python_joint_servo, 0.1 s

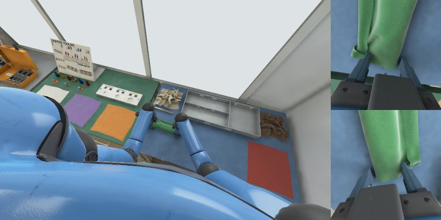R joints -34 13 72 0 -85 -54, 437 27 17, -1 0 -100, 100 -3 -1, 66. L joints 3 2 86 0 -88 -95, 447 236 18, 0 0 -100, -100 3 0, 66. Torso joints 806. Base. Camera 95 20 896, 49 15 -86, 29 -96 0
right.servo_j([-0.596, 0.232, 1.251, 0.002, -1.490, -0.948])
right.gripper.move(0.066)
left.servo_j([0.057, 0.038, 1.501, 0.002, -1.536, -1.653])
left.gripper.move(0.066)
torso.move(0.806)
base.move(0.000, 0.000, 0.000)

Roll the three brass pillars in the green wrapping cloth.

right.servo_j([-0.596, 0.233, 1.242, 0.002, -1.482, -0.948])
left.servo_j([0.057, 0.039, 1.489, 0.002, -1.525, -1.653])
